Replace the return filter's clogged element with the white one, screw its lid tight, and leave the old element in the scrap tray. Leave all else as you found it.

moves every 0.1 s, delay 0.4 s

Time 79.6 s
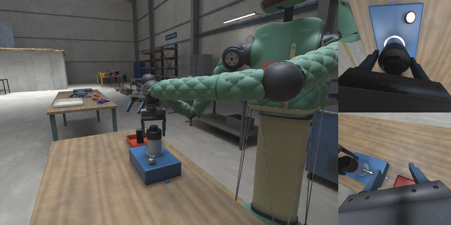C513 R449562515461574444418500557075e550588617 L481581469500600500404500472083e582512393

L501498500499443501500e499514508
L502498500500445500500
L502498501500445500500
L502498500500444500500
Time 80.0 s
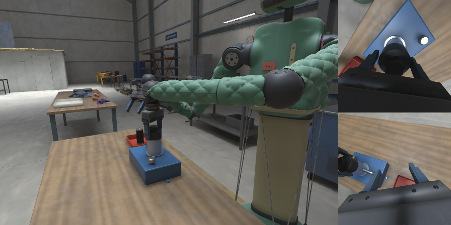C513 R449562515461574444418500557075e549588617 L481581469500600500456500410083e583517394

L501499500500443500500e499518511
L501498500500447500500
L502499501500466500500
hold
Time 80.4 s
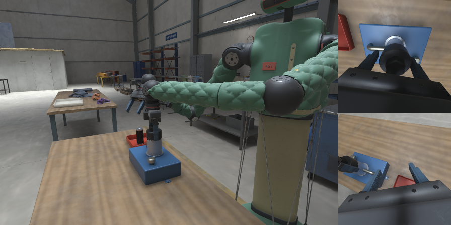C513 R449562515461574444418500557075e549588617 L481581469500600500536500407083e584523395

hold
L501499500500500500460
L501499500500500500460
L502498500500500500460
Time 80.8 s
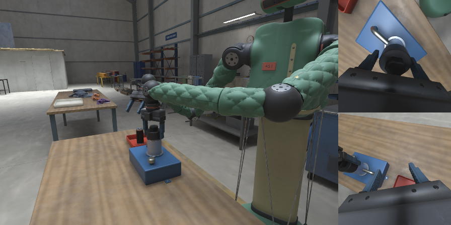C513 R449562515461574444418500557075e549588617 L481581469500600500583500445083e585529396

L502498500500500501460
L501498501500500501490
L501498501500500501490
L501498501500504501490
